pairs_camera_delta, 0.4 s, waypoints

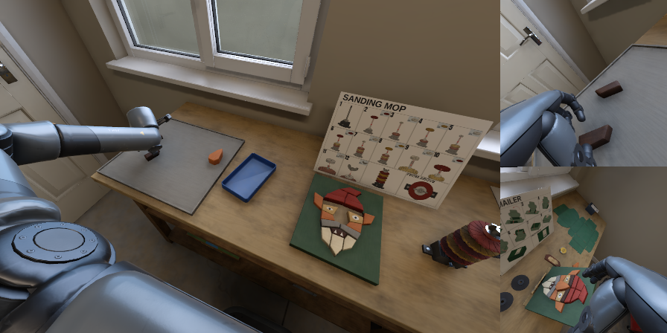R 707 26 191, -24 67 70, 85 49 -18, 96, tips 17 -13 122, 29 106 123, 6 107 125, -18 107 121. L -413 -63 799, 0 67 74, 85 39 -35, 21, tips 17 -20 108, 26 -73 109, 6 -44 75, -13 -40 66. Base. Head 22 48. Camera 1377, 0 -67 -74

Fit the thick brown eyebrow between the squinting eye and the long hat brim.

R: position x=+0 y=+0 z=+0 thumb thumb_x=+0 thumb_y=+0 thumb_z=+0 | L: position x=+1 y=+4 z=+5 rotation rx=+0.2 ry=-0.2 rz=+0.0 grip=-4 thumb thumb_x=+0 thumb_y=-5 thumb_z=+0 index index_x=+0 index_y=+5 index_z=+0 middle middle_x=+0 middle_y=+0 middle_z=+0 ring ring_x=+0 ring_y=+0 ring_z=-1 | base forward=+0 left=+0 turn_left=+0.0 | head pan=-0.1 tilt=+0.0
